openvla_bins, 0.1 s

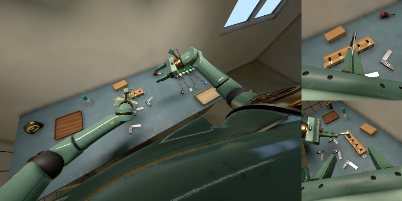R 40 -153 610, -83 34 44, -6 -84 54, 80. L -139 -26 639, -10 -42 90, 95 24 21, 1. Camera 655, 0 -54 -84

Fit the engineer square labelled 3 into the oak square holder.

128 128 128 128 128 128 186 128 128 130 128 127 114 0
